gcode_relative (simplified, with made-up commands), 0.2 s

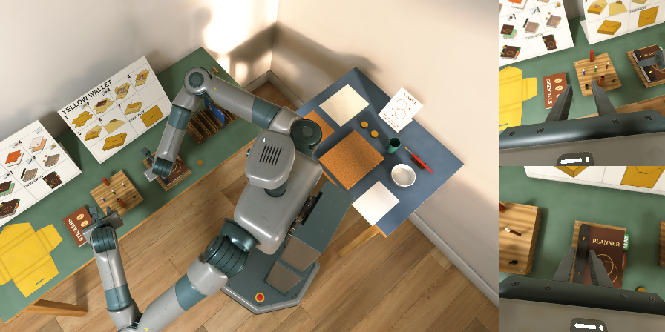R 576 50 46, 40 -12 -91, -30 -95 0, 32. L 579 337 186, 58 -27 -77, -42 -91 0, 44. Base. Camera -71 398 1628, 19 -34 -92, -84 -54 3

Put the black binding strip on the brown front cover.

T1 G91 G1 X-4.6 Y1.1 Z16.5 A0.0 B0.1 C0.2 S31.9
